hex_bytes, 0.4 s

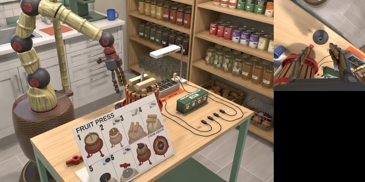R -102 808 1461, 23 97 -8, 27 2 96, 78. Base. Camera 948, 0 50 87, 100 1 0

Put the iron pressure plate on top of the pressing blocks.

8BA85BAF47A08056CC685800800800
